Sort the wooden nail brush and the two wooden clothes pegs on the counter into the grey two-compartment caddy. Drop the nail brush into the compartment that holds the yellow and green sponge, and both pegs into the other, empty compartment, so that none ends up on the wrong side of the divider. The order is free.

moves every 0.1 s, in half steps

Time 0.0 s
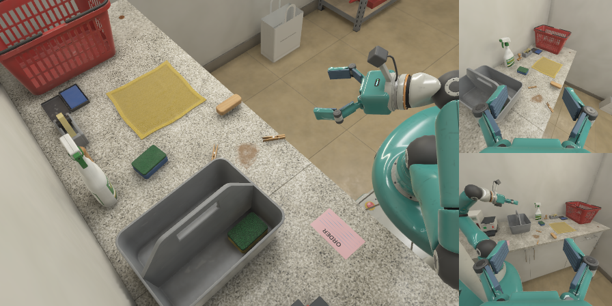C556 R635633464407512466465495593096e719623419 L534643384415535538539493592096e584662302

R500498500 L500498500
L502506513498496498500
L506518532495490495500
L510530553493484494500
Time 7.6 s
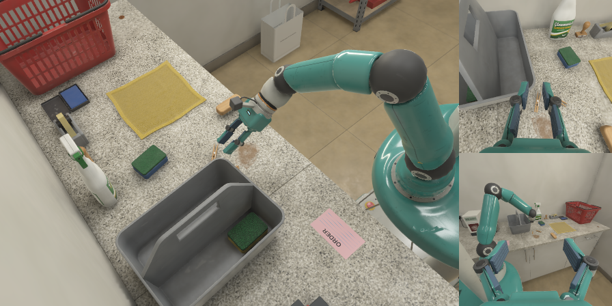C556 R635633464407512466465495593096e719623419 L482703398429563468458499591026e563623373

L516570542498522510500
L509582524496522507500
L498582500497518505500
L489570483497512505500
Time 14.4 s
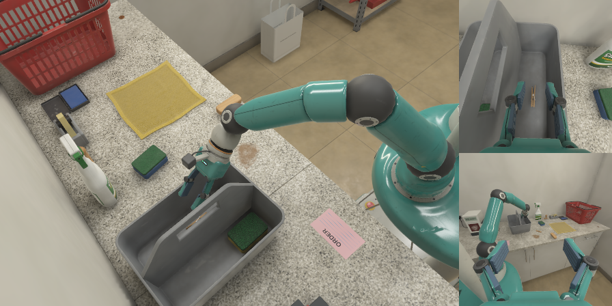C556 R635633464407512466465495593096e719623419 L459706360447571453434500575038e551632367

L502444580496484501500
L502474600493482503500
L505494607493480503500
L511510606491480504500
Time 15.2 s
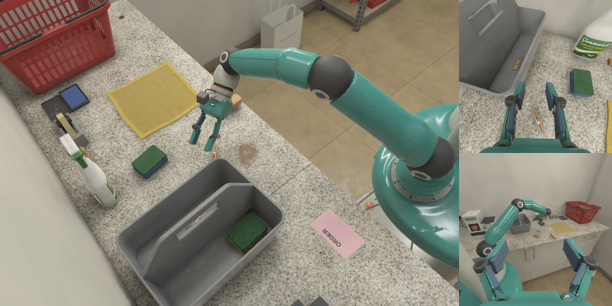C556 R635633464407512466465495594096e719623419 L465708404459561433415502553038e541646396

L529564577493482507500
L530568565493484507500
L528566553495486505500
L520560533497492504500
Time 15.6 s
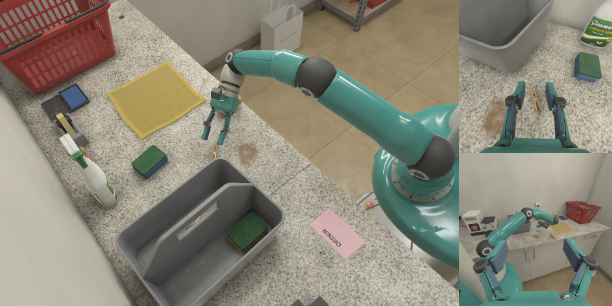C556 R634633464407512466465495594096e719623419 L471722417464556425410500543038e538660411

L509550514498496502500
L504530503
hold
hold
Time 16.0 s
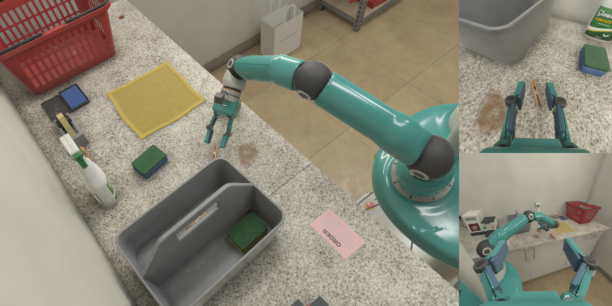C556 R634633464407512466465495593096e719623419 L472728418465555424409500542038e537666414

hold
hold
L496512491
L491526484500502500500
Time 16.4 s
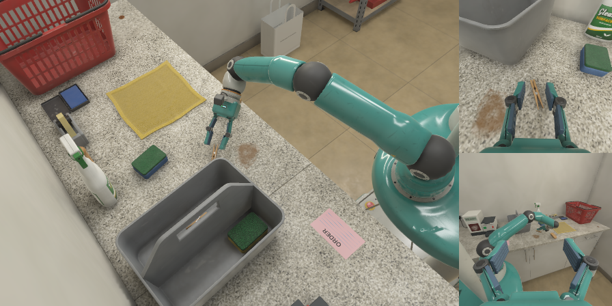C556 R635633464407512466465495593096e719623419 L471730417465555424409500542038e536666414

L491532486
L493530493
L498524498
L500516498
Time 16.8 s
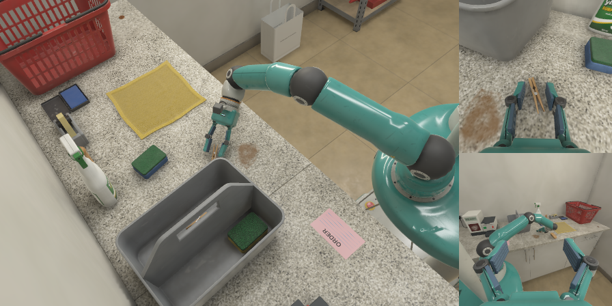C556 R635633464407512466465495593096e719623419 L470736416464555425410500543038e535669414

L500508498
hold
hold
L500496500500500500462
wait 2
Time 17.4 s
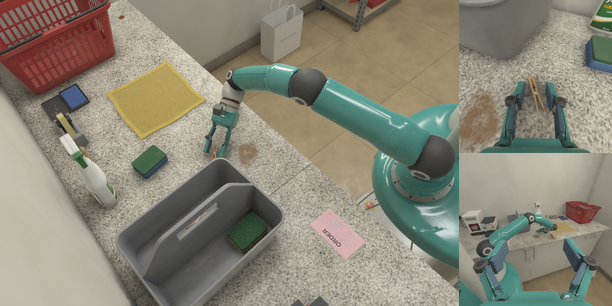C556 R635633464407512466465495593096e719623419 L470737415464555425410500543038e535670414

hold
hold
hold
hold
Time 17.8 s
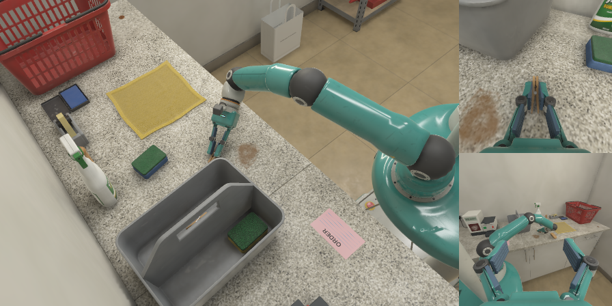C556 R635633464407512466465495593096e719623419 L470737415464555425410500543011e535670414

hold
hold
hold
L502488500
L502476500
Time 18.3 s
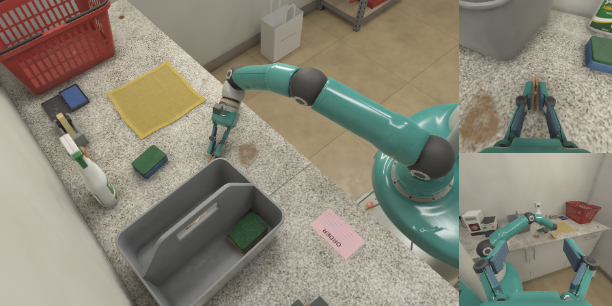C556 R634633464407512466465495593096e719623419 L470736416464555425410500543011e535670414

L500460500
L498448498
L491434486502502500500
L481424474502506500500
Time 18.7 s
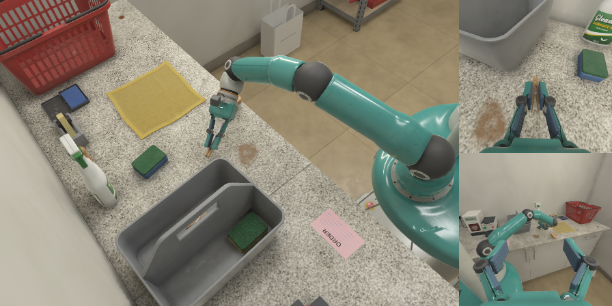C556 R634633464407512466465495593096e719623419 L468724414463556426410500544011e536663411

L468420455500512500500
L461422441500514500500
L457428430502516500500
L456434424502516500500
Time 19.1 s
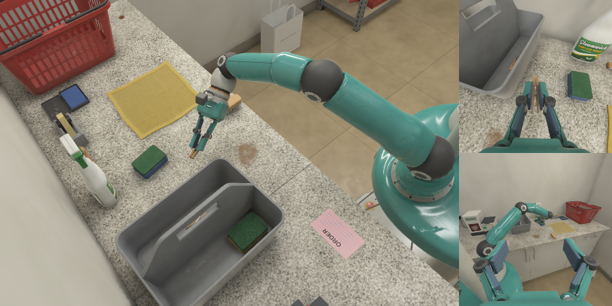C556 R634633464407512465465495593096e719623419 L460708401456557431416500554011e538652400

L460442416500516500500
L465448411500516498500
L470456406502516498500
L473464401502516500500
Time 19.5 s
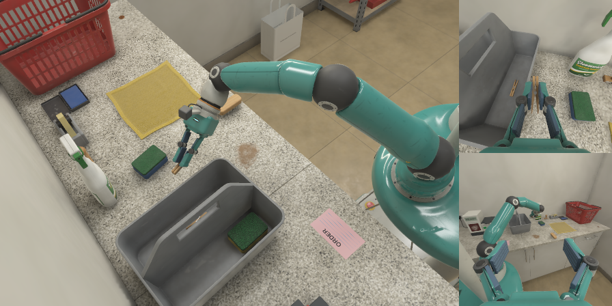C556 R635633464407512465465495593096e719623419 L452698381448558437422500563011e541642386

L476474397500516500500
L478480396500514500500
L483492394500514500500
L486506397500514500500
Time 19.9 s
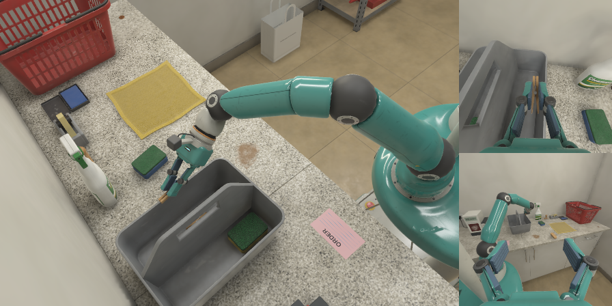C556 R635633464407512465465495593096e719623419 L448695361443558442429500570011e545637373

L491536414500512500500
L494566438500510500500
L496590469
L500596492
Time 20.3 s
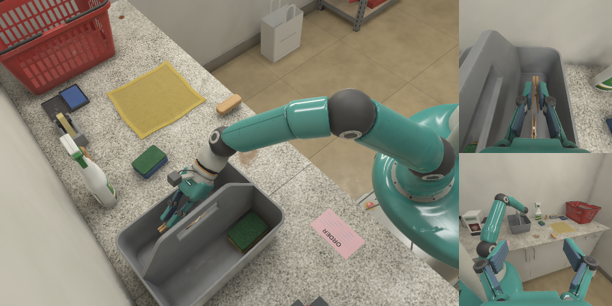C556 R635633464407512466465495593096e719623419 L447711347439558446434500575011e544639366

L502588502
L502574502
L500556500
L500542500
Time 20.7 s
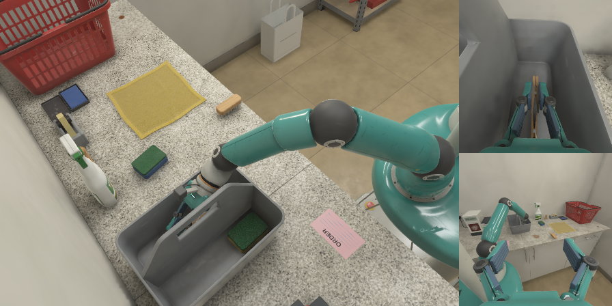C556 R635633464407512466465495593096e719623419 L447725347439558446434500575011e538647366

L500528500
L502520500500500500527
hold
hold
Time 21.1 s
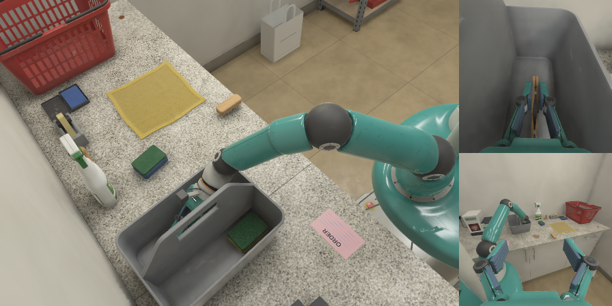C556 R635633464407512466465495593096e719623419 L447730348439558446434500575013e536649367

L500498500
hold
hold
hold
hold
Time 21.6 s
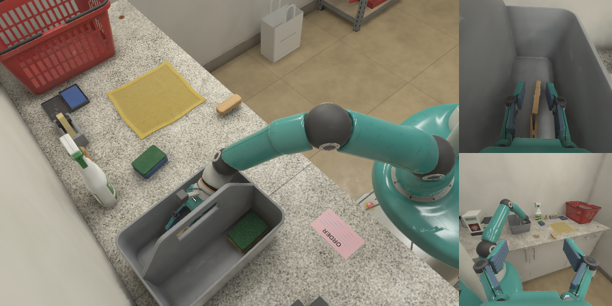C556 R635633464407512466465495593096e719623419 L447730348439558446434500575038e536650367

L500474500
L500448500
L500426500
L500416500
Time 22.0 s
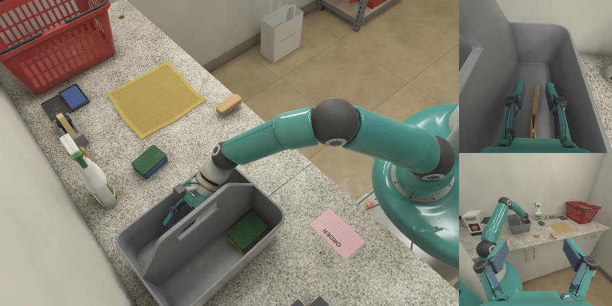C556 R634633464407512466465495593096e719623419 L447723348439558446434500575038e539645366

L499406506
L496406518500500502500
L496424548
L498448581500502500500
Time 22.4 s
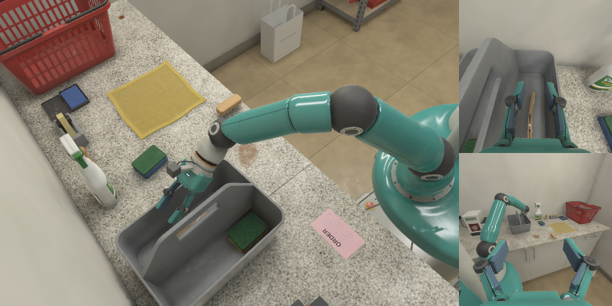C556 R635633464407512466465495593096e719623419 L446703353438557446434500575038e545638368

L504470599
L512482602
L518492602498498500500
L522498602
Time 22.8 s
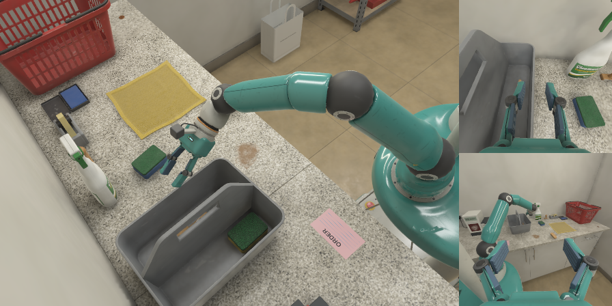C556 R635633464407512466465495593096e719623419 L448698372438557447435500576038e545638377

L526504601
L529506600500500498500
L531510598
L531512598498500500532
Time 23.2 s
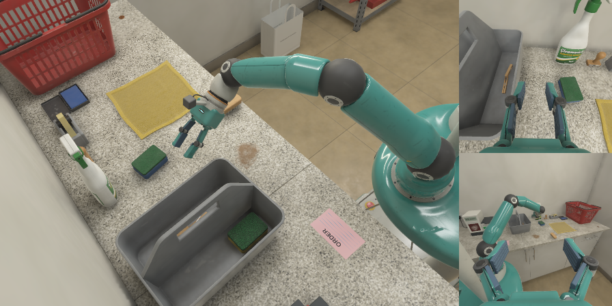C556 R635633464407512466465495593096e719623419 L455700396439558446434501575038e544640388

L533514599
L535514597
L538516595
L538518593
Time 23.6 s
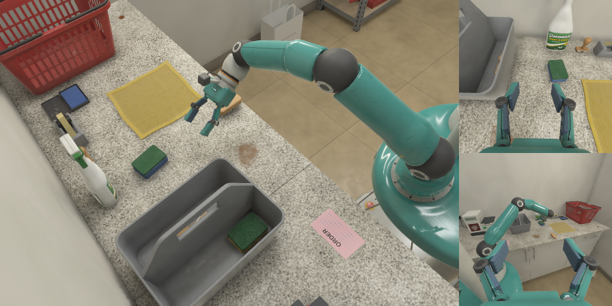C556 R635633464407512466465495593096e719623419 L462704418439557445434502575066e544644401

L540520594500500502500
L542520594500502502500
L542520592
L543522590500502502500
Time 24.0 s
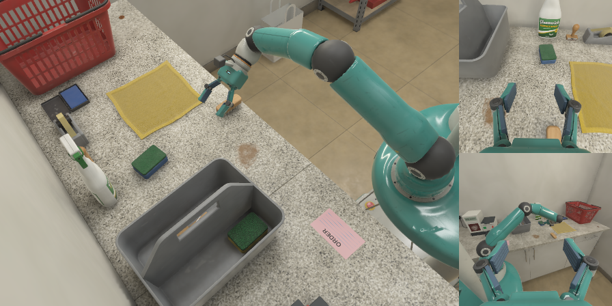C556 R635633464407512466465495593096e719623419 L471708438438556446435501576070e546650414

L545524591500504502500
L546528587500504502500
L541530578500504502500
L536536564500504502500
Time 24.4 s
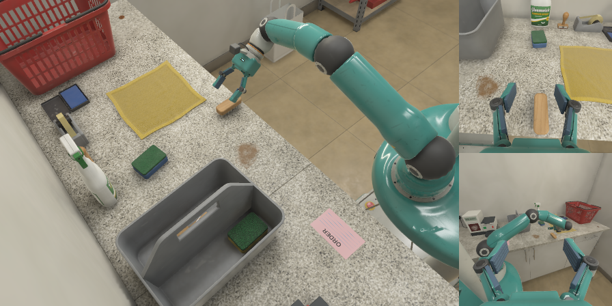C556 R635633464407512466465495594096e719623419 L481715457436555447437501577070e550659428

L524540542502504502500
L512540521
L505524507
hold
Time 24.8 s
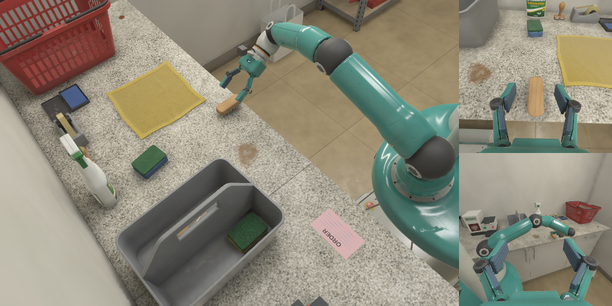C556 R634633464407512466465495593096e719623419 L484723463434555448438500578070e552665433

hold
hold
hold
L491518494500498500500
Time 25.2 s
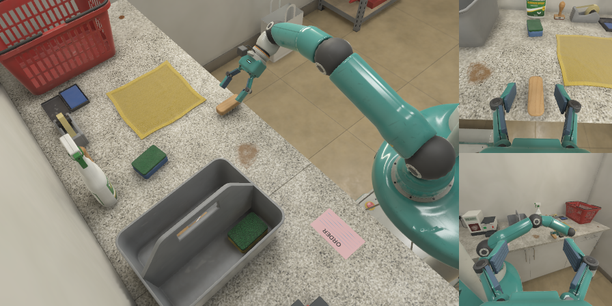C556 R635633464407512466465495593096e719623419 L484723463434555448438500578070e552664433

L484538491500496500500
L486548491500496500500
L493544494
L498534498500498500500
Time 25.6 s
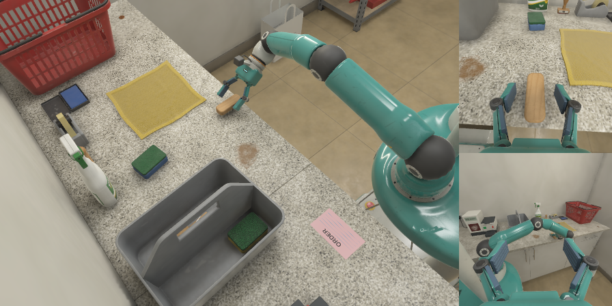C556 R634633464407512466465495593096e719623419 L481732461436555446436500577070e550671434

L500522500
hold
hold
L500498498500500500460
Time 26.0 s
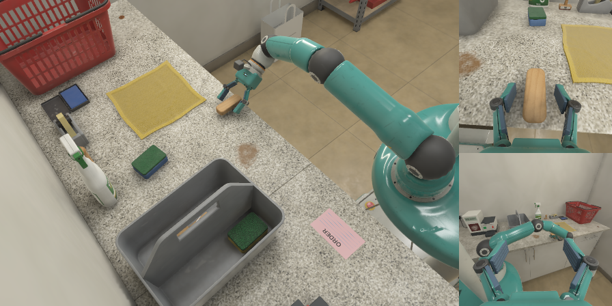C556 R635633464407512466465495593096e719623419 L481735461436555446436500576070e549674435

L500498498500500500460
L500498498500500500460
hold
hold
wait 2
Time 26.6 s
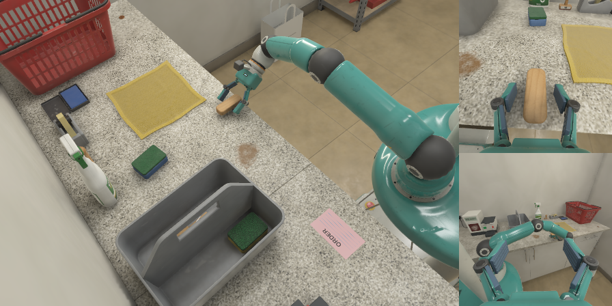C556 R635633464407512466465495593096e719623419 L481735461436555446436500576064e549674435

L500498500500500500460
L500498500500500500460
L502498500500500500461
hold
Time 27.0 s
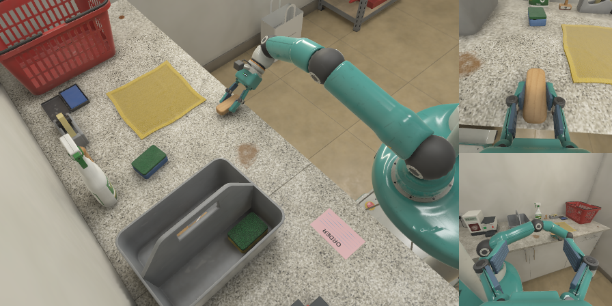C556 R635633464407512466465495593096e719623419 L481735461436555446436500576035e549674435

hold
hold
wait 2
L500486498
L500474498
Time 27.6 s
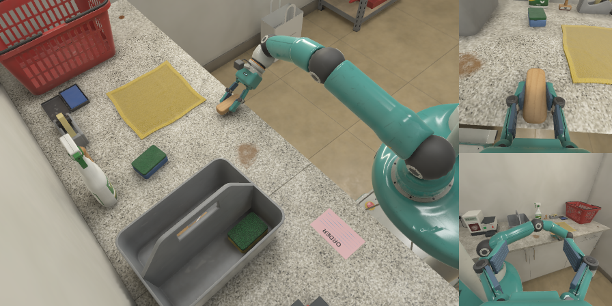C556 R634633464407512466465495593096e719623419 L481735461436555446436500576035e549673435

L500458500
L500446498
L497434483
L493428464498498498500
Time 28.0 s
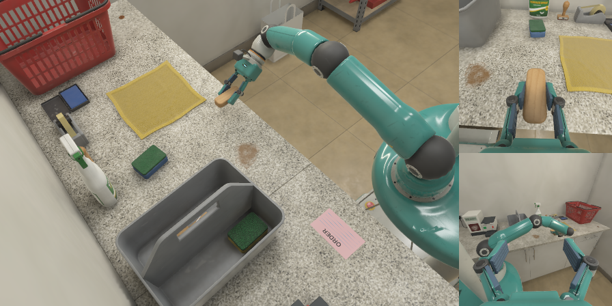C556 R634633464407512466465495593096e719623419 L481722459436555446436500577035e550666432

L490426441
L487428424498498498500
L487434414498498498500
L488440408499498496500
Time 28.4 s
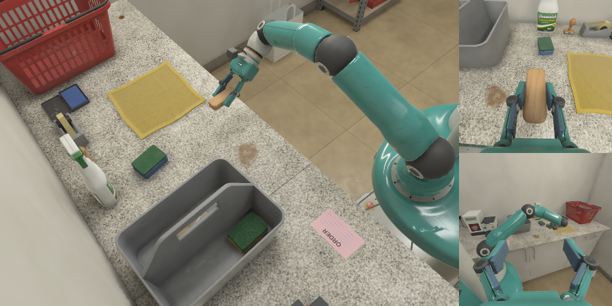C556 R635633464407512465465495593096e719623419 L478708443438555445435502576035e549651419

L489442406
L491444406500498498500
L493446405
L493448403500500498500
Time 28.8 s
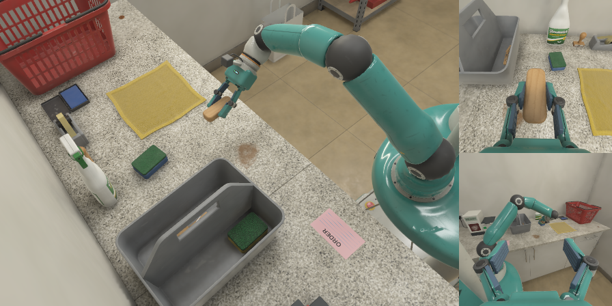C556 R635633464407512465465495593096e719623419 L476697422439557445435503576035e550638402

L495450403
L497452403
L498454402500502500500
L500454400
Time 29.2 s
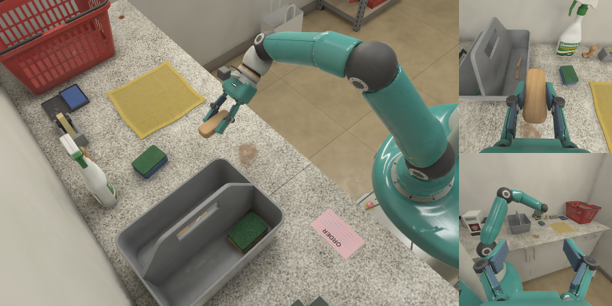C556 R634633464407512465465495593096e719623419 L475687401438557446436503576035e556629385

L500454400
L502456400500502502500
L504460401
L504462399498502502500
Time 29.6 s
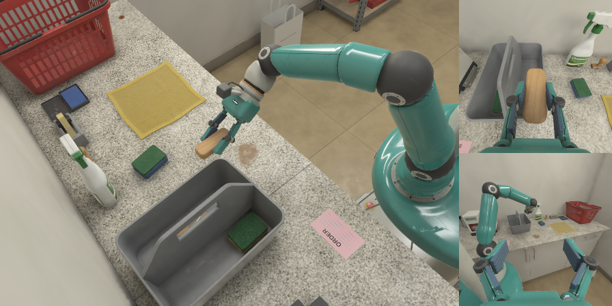C556 R635633464407512465465495593096e719623419 L475680382437556447437503577035e565622371

L505466397
L507470395496502501500
L509478396496502501500
L509488396494500501500
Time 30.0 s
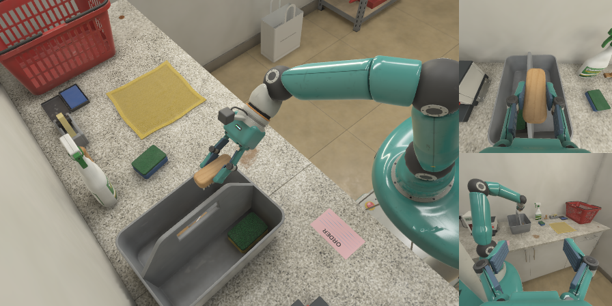C556 R635633464407512465465495593096e719623419 L477674356436554446438504578035e575619361

L507504395494500499500
L504522399493502494500
L498546408493504493500
L491566423494504491500
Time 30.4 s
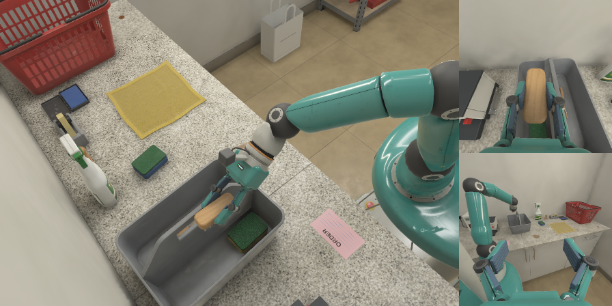C556 R635633464407512465465495593096e719623419 L477681335437554445440511579035e579618358

L483584443494506489500
L477596463494506489500
L477602481496506491500
L480606496497506493500
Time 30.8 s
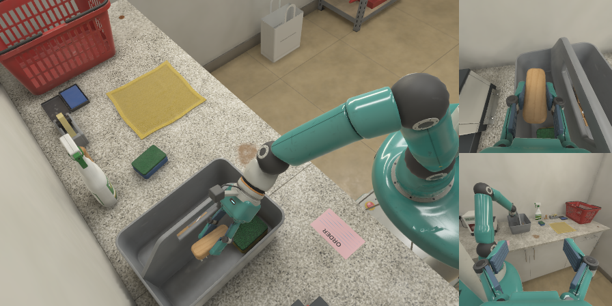C556 R635633464407512466465495593096e719623419 L473701328439557445445518581035e567623358

L489604502
L498598502
L502584500
L502572502
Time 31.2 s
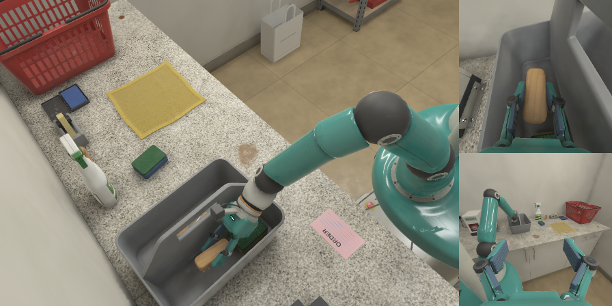C556 R635633464407512466465495593096e719623419 L472722328438557446446519582035e555632357

L500554500
L500540500
L502526500
L502518500500500500518
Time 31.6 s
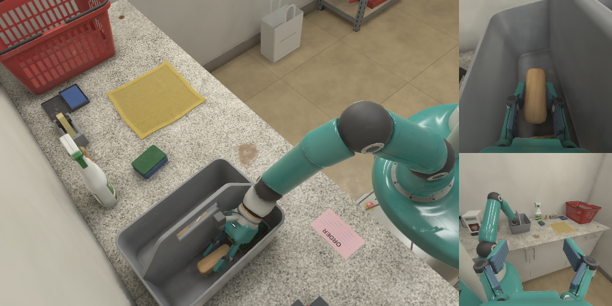C556 R635633464407512466465495593096e719623419 L472730328438557446445519582035e549637356

L500508500
hold
L500498500
hold
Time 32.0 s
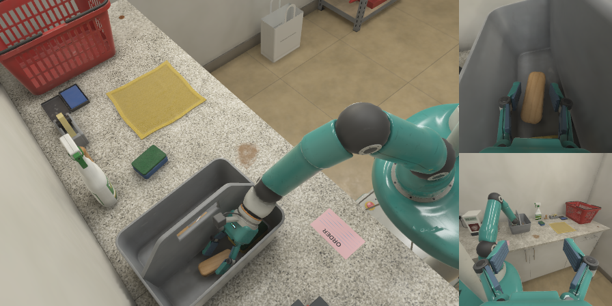C556 R635633464407512466465495593096e719623419 L472731328439557446445519582053e548638356

hold
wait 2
L500476500
L500452500
L502434500
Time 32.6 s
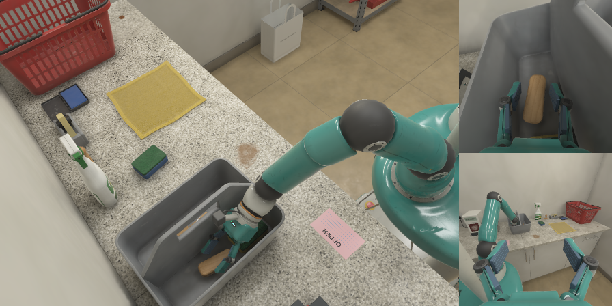C556 R634633464407512466465495593096e719623419 L472727328438557446445519582053e550635356

L500424500
L498412500
L500404498
L514402493502500500500
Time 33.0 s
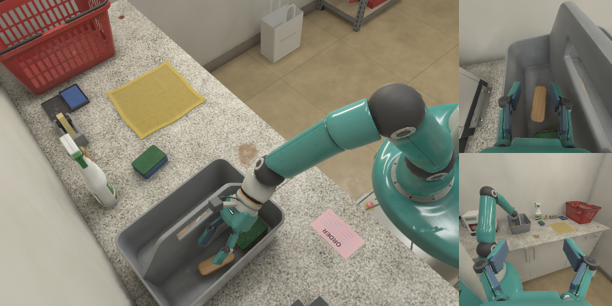C556 R634633464407512466465495593096e719623419 L472709328438557446445519582053e561627357

L526406485504498501500
L536408483504498501500
L541412488502498500540
L540420496500500500540
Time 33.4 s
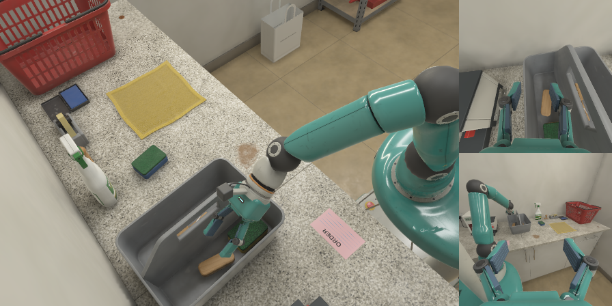C556 R635633464407512466465495593096e719623419 L479689325439558447444516582053e577619358

L536428501498500500540
L530440502496502499538
L522454502
L512474502498500498500
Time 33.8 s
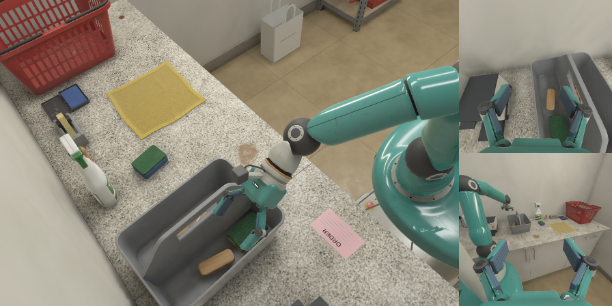C556 R635633464407512466465495593096e719623419 L486676326438557446446518582095e589616358

L504490501
hold
hold
hold
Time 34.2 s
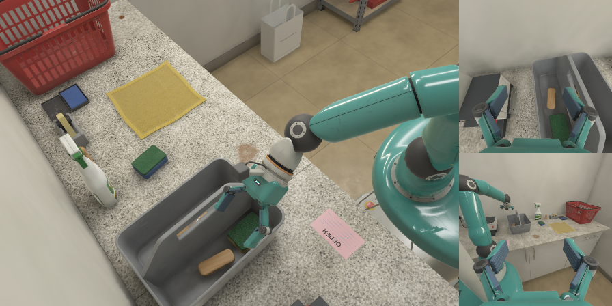C556 R635633464407512466465495593096e719623419 L486675326439558446445519582096e589615358

hold
hold
hold
hold
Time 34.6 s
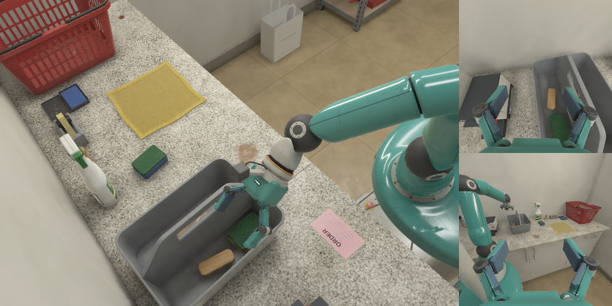C556 R635633464407512466465495593096e719623419 L486675326439558446445519582096e589615358

hold
hold
hold
hold
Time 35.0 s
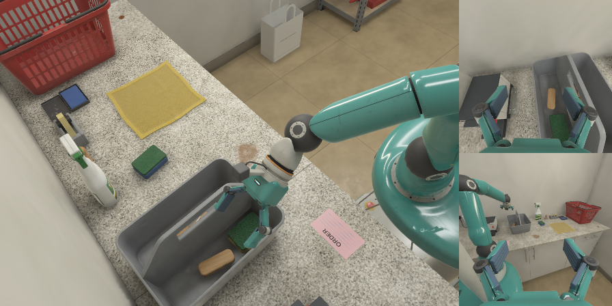C556 R635633464407512466465495593096e719623419 L486675326439558446445519582096e589615358

done
